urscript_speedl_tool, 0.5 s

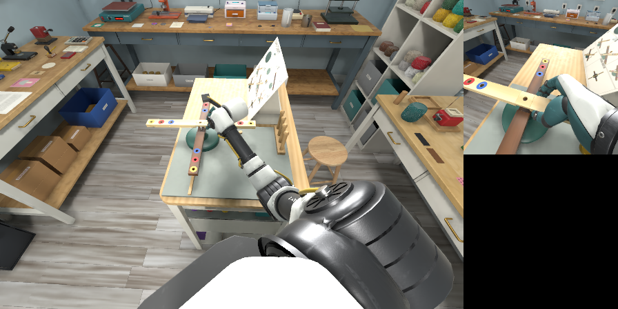R -102 552 611, -54 84 3, 5 0 100, 30, tips 15 24 124, 23 68 125, 7 68 125, -10 43 56, -22 41 51. Base. Head -37 52. Camera 668, 0 79 62, 100 0 0

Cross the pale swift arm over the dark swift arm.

speedl(in_tool([-0.007, 0.000, 0.011, 0.00, 0.04, -0.03]), a=5)
rq_move(216)
set_thumb([0.000, 0.000, 0.000])
set_index([0.000, 0.000, 0.000])
set_middle([0.000, 0.000, 0.000])
set_ring([0.000, 0.000, 0.000])
set_little([0.000, 0.000, 0.000])
set_base([0.000, 0.000, 0.000])
set_head([0.00, 0.00])
